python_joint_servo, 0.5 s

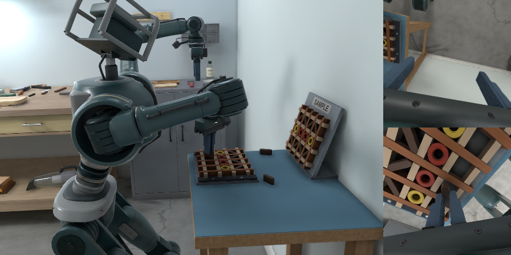R joints 105 2 -98 101 106 -77 -39, 327 88 62, -5 5 -100, -71 -71 0, 11. L joints 14 129 6 107 133 -98 18, 307 394 281, 0 0 -100, 0 100 0, 110. Torso joints 325. Base. Camera 235 -1035 491, 3 96 -29, 100 -4 -3
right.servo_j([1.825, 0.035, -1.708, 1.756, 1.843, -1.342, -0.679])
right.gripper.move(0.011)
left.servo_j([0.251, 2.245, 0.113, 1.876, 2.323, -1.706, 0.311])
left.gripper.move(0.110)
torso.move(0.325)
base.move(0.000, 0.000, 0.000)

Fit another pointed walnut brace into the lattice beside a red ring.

right.servo_j([1.821, 0.027, -1.719, 1.753, 1.835, -1.348, -0.683])
right.gripper.move(0.000)
